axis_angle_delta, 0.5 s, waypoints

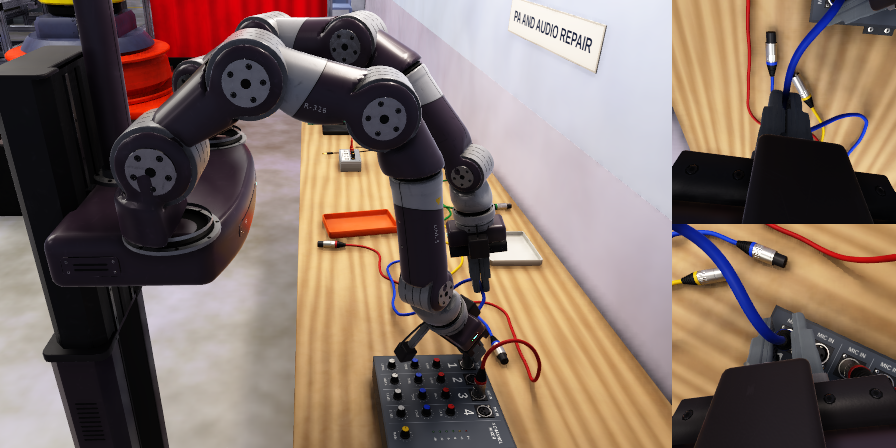R 523 -127 82, 49 34 -81, 57 -82 0, 18. L 553 -40 160, 20 -2 -98, -97 14 -20, 5. Base. Camera 249 -877 715, 5 89 -46, 100 -5 1

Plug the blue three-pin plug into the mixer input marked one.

right position: 0.0 0.0 -1.1; rotation: -0.29 0.92 0.25 0.3; gripper: 0.0
left position: 0.0 0.0 0.0; rotation: 0.41 0.79 -0.45 0.1; gripper: 0.0
base: 0.0 0.0 0.0
